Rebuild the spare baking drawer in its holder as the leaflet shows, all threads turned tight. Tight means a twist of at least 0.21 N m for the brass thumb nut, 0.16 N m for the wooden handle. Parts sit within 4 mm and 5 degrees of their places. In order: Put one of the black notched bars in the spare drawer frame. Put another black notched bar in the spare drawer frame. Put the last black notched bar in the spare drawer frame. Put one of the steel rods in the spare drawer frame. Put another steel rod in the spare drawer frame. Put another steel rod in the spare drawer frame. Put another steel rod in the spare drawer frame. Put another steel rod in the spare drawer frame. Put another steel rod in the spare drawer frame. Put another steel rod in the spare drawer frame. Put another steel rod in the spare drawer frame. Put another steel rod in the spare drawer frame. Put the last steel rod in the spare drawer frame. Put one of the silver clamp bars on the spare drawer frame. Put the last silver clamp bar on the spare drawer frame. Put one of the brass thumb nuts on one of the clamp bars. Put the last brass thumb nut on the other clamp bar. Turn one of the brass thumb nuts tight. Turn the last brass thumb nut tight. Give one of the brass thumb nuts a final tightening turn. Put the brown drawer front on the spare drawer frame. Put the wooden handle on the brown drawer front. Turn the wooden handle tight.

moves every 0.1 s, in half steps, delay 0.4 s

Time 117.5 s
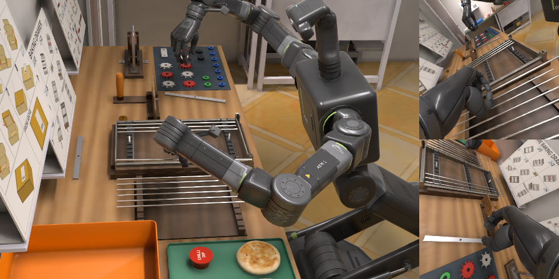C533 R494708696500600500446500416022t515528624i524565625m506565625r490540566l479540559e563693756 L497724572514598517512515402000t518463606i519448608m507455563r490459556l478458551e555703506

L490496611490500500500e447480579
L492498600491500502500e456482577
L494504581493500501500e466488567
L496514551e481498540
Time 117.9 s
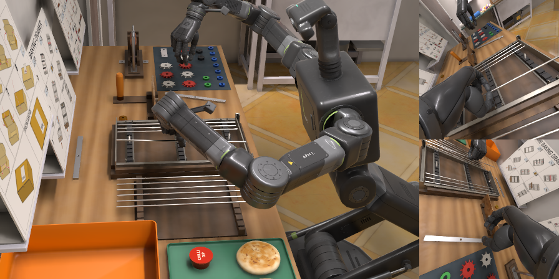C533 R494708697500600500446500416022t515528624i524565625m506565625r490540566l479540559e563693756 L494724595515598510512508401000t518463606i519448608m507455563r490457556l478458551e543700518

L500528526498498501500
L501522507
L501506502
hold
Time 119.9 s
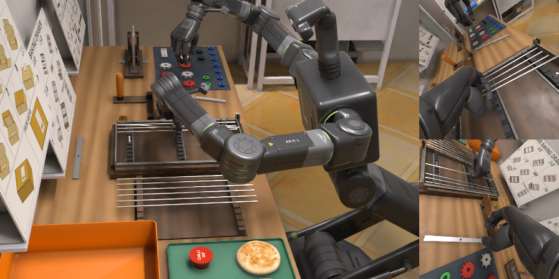C533 R494708697500600500446500416022t515528624i524565625m506565625r490540566l479540559e563693756 L491730620515599502512500401000t518463606i519448608m507455563r490457556l478458551e532697536

L503514498
hold
Lt500498499i500503498
Lt500500501i500501500
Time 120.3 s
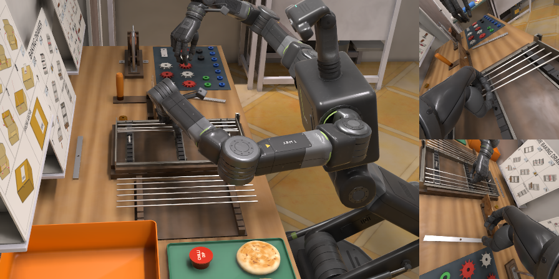C533 R494708697500600500446500416022t515528624i524565625m506565625r490540566l479540559e563693756 L490735622517598502510500401000t518463606i519448608m507455563r490457556l478458551e531701538

Lt500501500i500499500
Lt500502500i500498500
Lt500503500i500497500
Lt500505500i499493500m500501502r500501502l500501501
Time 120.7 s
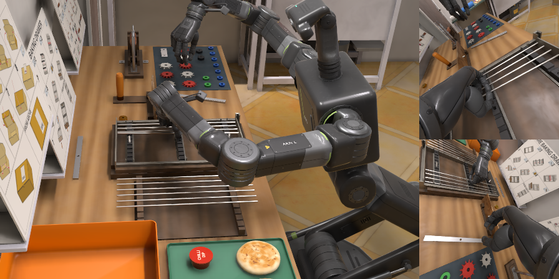C533 R494708697500600500446500416022t515528624i524565625m506565625r490540566l479540559e563693756 L491737622518598502510500400000t518463606i519448608m507455563r490457556l478458551e531702538

Lt500504500i499493500m500501506r500502504l500502504
Lt500501500m500502507l501503504
Lm500501507r500501506l501501505
Lm499500506
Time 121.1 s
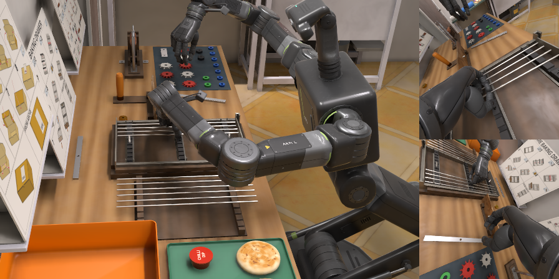C533 R494708697500600500446500416022t515528624i524565625m506565625r490540566l479540559e563693756 L491737622518598502510500400000t517465606i519445608m507455563r490457556l478458551e531702538

Lr500500504l500500503
Ll500501502
Lr500500502l500500502
Lr500500502l500500502
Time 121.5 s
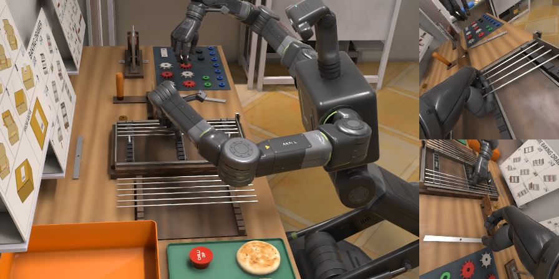C533 R494708697500600500446500416022t515528624i524565625m506565625r490540566l479540559e563693756 L491737622518598502510500400004t517467606i518439608m507457571r490459562l479461556e531702538

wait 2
L500480490
L499462476503500500500
L501466449506498501500
L508486423507498502500e529502439
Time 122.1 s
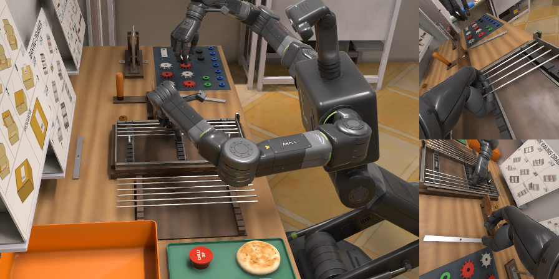C533 R494708697500600500446500416022t515528624i524565625m506565625r490540566l479540559e563693756 L491737622518598502510500400004t517467606i518439608m506457574r490459566l478461560e531702538

L514496401508498501500e541510425
L515498389510500500500e548516422
L514500385511500501500e554522425
L513500386511500501500e556520431
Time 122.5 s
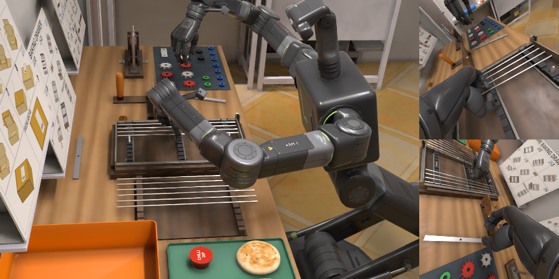C533 R494708697500600500446500416022t515528624i524565625m506565625r490540566l479540559e563693756 L490731615517598504511503401004t517467606i518439608m506457574r490459566l478461560e533701535

L516498387508500501500e556516439
L516500384508498501500e557514443
L514500385510498500500e555512450
L514500385511500501500e552510457
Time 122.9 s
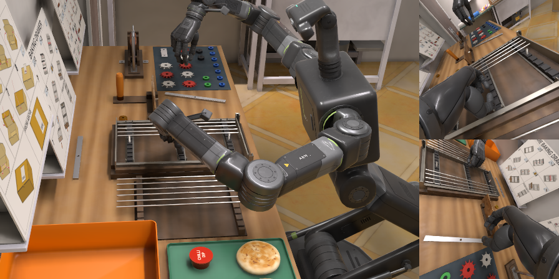C533 R494708696500600500446500416022t515528624i524565625m506565625r490540566l479540559e563693756 L493732592516598512511510401004t517467606i518439608m506457574r490459566l478461560e543704518

L514500385511500501500e549508465
L514500388508498501500
L514504401508498501500
L510508419507500499500
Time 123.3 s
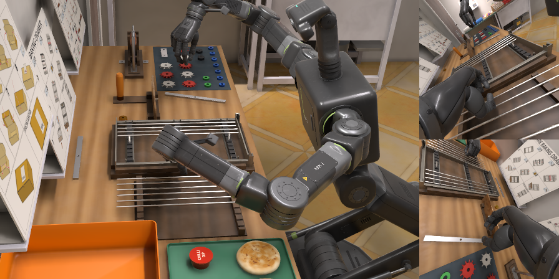C533 R494708697500600500446500416022t515528624i524565625m506565625r490540566l479540559e563693756 L497732569515597519512518402004t517467606i518439608m506457574r490459566l478461560e556707506

L507520447
L505530474500500500500
L503524490500500500500
hold
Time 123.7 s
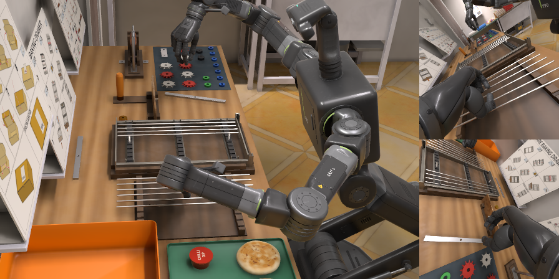C533 R494708696500600500446500416022t515528624i524565625m506565625r490540566l479540559e563693756 L499733547513596527513525404004t517467606i518439608m506457574r490459566l478461560e566708499

L503498500
hold
hold
hold
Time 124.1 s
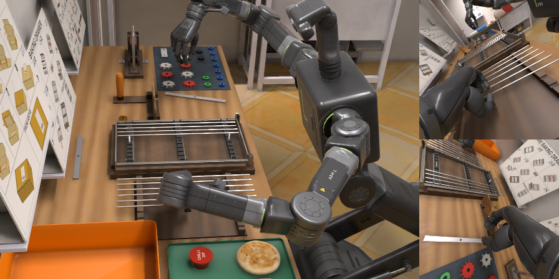C533 R494708696500600500446500416022t515528624i524565625m506565625r490540566l479540559e563693756 L500737541513595528513526404004t517467606i518439608m506457574r490459566l478461560e568711498

hold
L501498502
hold
L501498502
L501498502
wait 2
L502508503
L503516508
L505520509
L505516506
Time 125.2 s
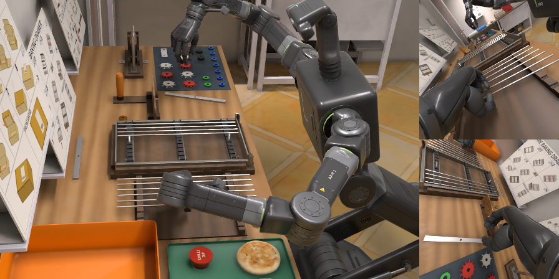C533 R494708696500600500446500416022t515528624i524565625m506565625r490540566l479540559e563693756 L500737542513595528512526404004t517467606i518439608m506457574r490459566l478461560e568711498

L504510502
hold
hold
Lt500498500i500503500
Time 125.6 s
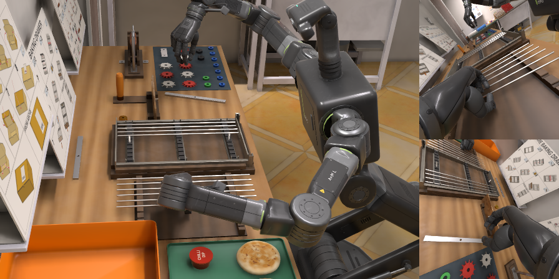C533 R494708696500600500446500416022t515528624i524565625m506565625r490540566l479540559e563693756 L500741543513595528512526404004t517467606i518439608m506457574r490459566l478461560e568712498

Lt500496500i500505500
Lt500496500i501505500
Li501506500
Lt500503500i501505500
L501498502i500505500
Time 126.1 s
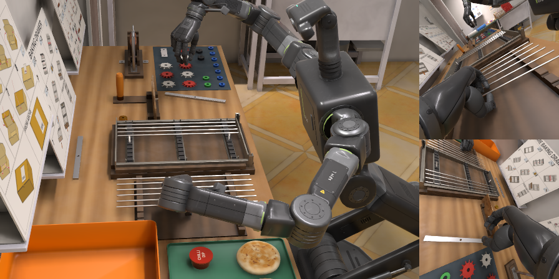C533 R494708696500600500446500416022t515528624i524565625m506565625r490540566l479540559e563693756 L500742543513595528512526404003t517466606i518440608m506457574r490459566l478461560e569712498

Lt500500499i500501498l501500499
Lt501495498i501504497m500500497r500500497l501500497
Lt501494498
Lt500496499i500502499m500500497r500500497
